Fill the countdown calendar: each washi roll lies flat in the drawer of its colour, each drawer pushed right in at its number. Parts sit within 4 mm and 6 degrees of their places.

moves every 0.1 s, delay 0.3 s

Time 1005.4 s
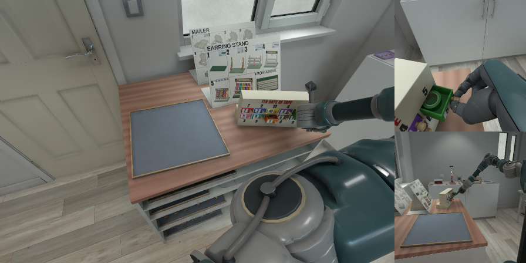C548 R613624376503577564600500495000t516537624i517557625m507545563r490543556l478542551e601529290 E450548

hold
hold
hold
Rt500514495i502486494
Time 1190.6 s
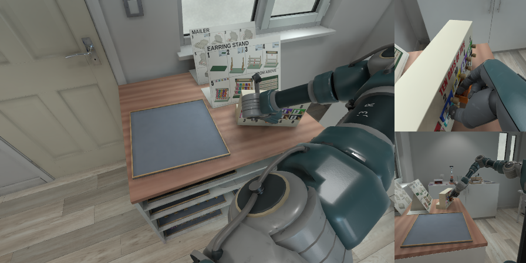C548 R573624388502577564600500496010t515529625i515565626m506543574r490540566l479539559e590535313 E450548

Rt500505500i501494500
Rt500502499i500497499
Rt501511496i502487495m500500498r500500499l500500499
Rt502522491i504478490m500500497r500500497l500500497
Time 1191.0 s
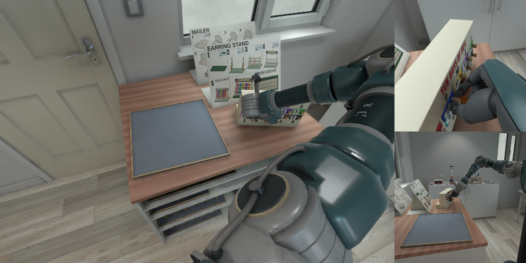C548 R573624388503577564600500496001t515535625i516559626m506543574r490540566l479539559e589535313 E450548

Rt503528487i505473486m500500497l501500497
Rm500500497r500500497
Ri505473487m500500497r500500497l501501498
Rm500500497l501500498
Rm500500497r500500497l500500498
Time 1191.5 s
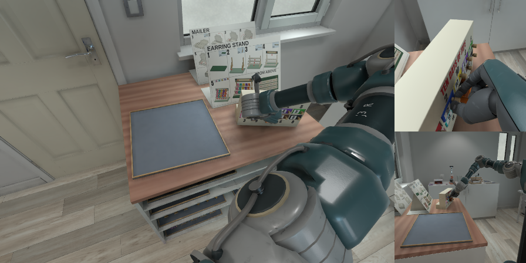C548 R573624388503577564600500496000t516537624i516556625m506544571r490540563l479539557e589535313 E450548

R500499498m500500497l500500498
Ri505472486m500500497r500501497l500500498
R500500497
R499500496t501523490i504476488m500500497l500501498
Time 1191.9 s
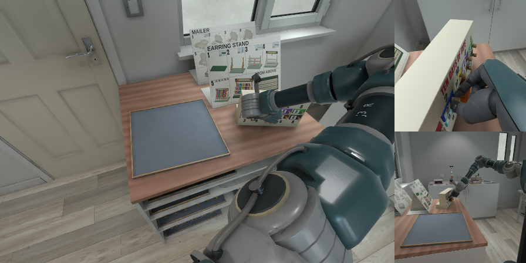C548 R573624388503577564600500496000t516538624i517557626m506544568r490540560l479539554e590535313 E450548

R499500495t501520492i504479490r499501498
Rt501523491i504476489m500501498
R500500496t502525489i505474487r500501499l500501499
Rt502527488i505473487r500502499
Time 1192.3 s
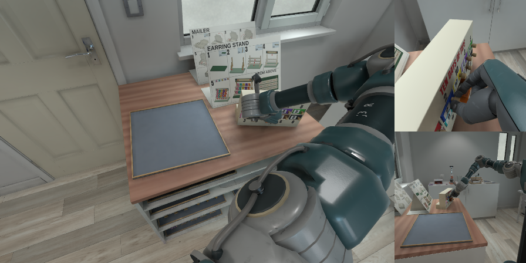C548 R573624388503577564600500496000t516537624i517556626m507544564r490541557l479540552e590535313 E450548

Rl500501500
hold
hold
hold
R500500496
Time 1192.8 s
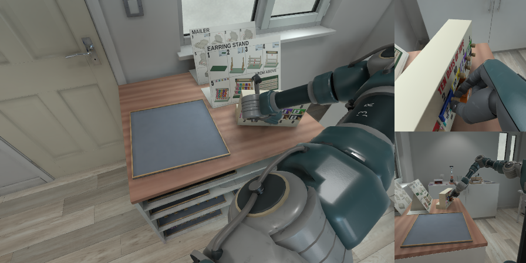C548 R573624387503577564600500496000t516537624i517556626m507545563r490543556l478542551e590535313 E450548

R500500495
R499500494
R499500493
R499500492
R500500492
R500500493
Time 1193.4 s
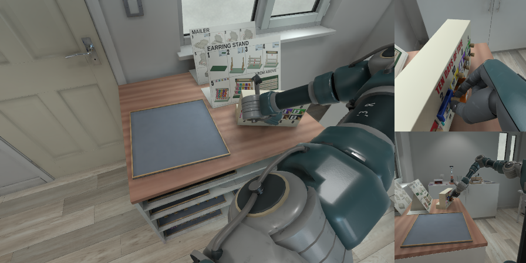C548 R573624386503577564600500496000t516537624i517556626m507545563r490543556l478542551e590535312 E450548

R499500493
R499500492
R500500492
R500500493
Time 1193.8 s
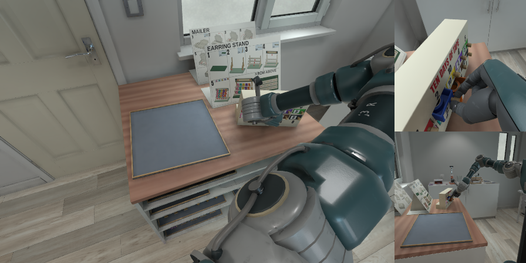C548 R573624384503577564600500496000t517537624i517556625m507545563r490543556l478542551e590534312 E450548

R500500493
hold
hold
R499499497
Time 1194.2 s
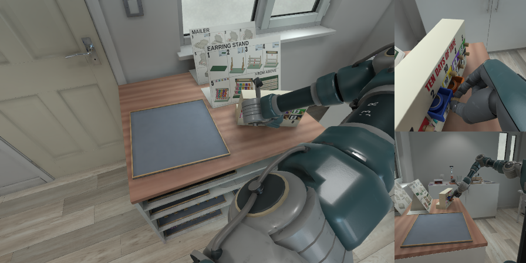C548 R572624382503577564600500496000t517537624i517556625m507545563r490543556l478542551e590533311 E450548

hold
hold
R500500497t500521492i503480491
Rt500507498i501493498
